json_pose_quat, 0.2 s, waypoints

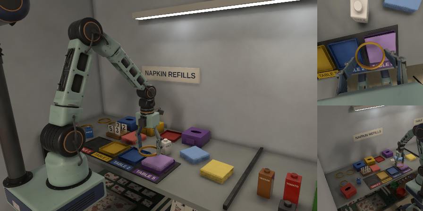R 416 -44 82, 0 0 -100, 5 -100 0, 99. Base. Camera -327 -666 562, 77 58 -27, 59 -81 -3
{"arm": {"position": [0.416, -0.044, 0.082], "rotation": [0.002, -1.000, -0.027, 0.000], "gripper": 0.099}, "base": [0.000, 0.000, 0.000]}

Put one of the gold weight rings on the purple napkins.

{"arm": {"position": [0.419, -0.081, 0.077], "rotation": [-0.003, -1.000, -0.005, 0.000], "gripper": 0.094}}
